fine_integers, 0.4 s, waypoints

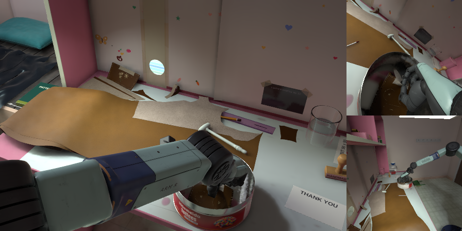R 432 625 28, 0 1 -100, 15 99 1, 0, tips 18 35 106, 21 48 107, 6 45 62, -10 43 56, -22 41 51. Camera 566 71 675, -33 72 -61, 91 42 0
43211,62471,2805,-2415,-31317,-138,0,1760,3536,10570,2132,4825,10735,627,4517,6247,-995,4283,5599,-2172,4146,5112

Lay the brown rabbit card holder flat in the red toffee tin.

43253,63021,606,-2415,-31344,-169,0,1787,3805,10422,2097,4349,10399,631,4435,6314,-1007,4310,5578,-2132,4131,5157
